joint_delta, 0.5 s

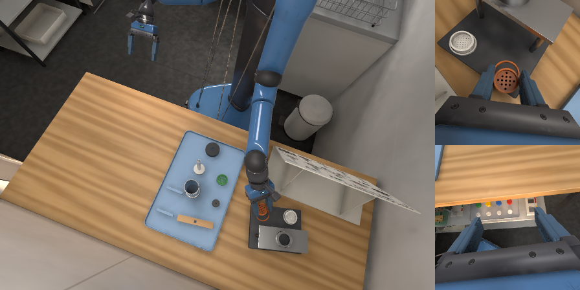R joints 21 -24 125 37 -75 124, 403 -199 963, 58 40 -71, 56 -83 -1, 94. L joints 39 6 87 -25 -56 -142, 435 609 901, 23 65 -72, 94 -34 -1, 45. Torso joints 778. Base. Camera 629 494 1761, -25 -21 -95, -76 65 6

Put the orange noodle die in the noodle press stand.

R501500500501500499500 L512523463504517493490 B500500500
